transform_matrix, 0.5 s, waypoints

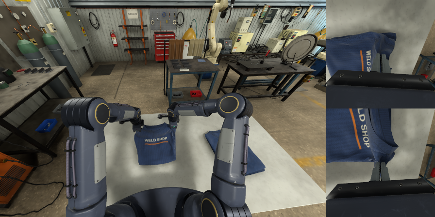R 558 -123 947, 21 0 -98, 98 0 21, 3. L 557 117 947, 21 0 -98, 98 0 21, 3. Base. Camera 57 -9 1607, 73 -7 -68, -10 -99 0
right matrix: -0.003 0.978 0.210 0.558 1.000 0.003 0.001 -0.123 0.001 0.210 -0.978 0.947; gripper: 0.003
left matrix: -0.002 0.978 0.209 0.557 1.000 0.002 0.001 0.117 0.000 0.209 -0.978 0.947; gripper: 0.003
base: 0.000 0.000 0.000

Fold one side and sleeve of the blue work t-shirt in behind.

right matrix: -0.004 0.947 0.321 0.509 1.000 0.003 0.005 -0.123 0.003 0.321 -0.947 0.998; gripper: 0.000
left matrix: -0.002 0.948 0.317 0.508 1.000 0.001 0.001 0.117 0.001 0.317 -0.948 0.998; gripper: 0.000
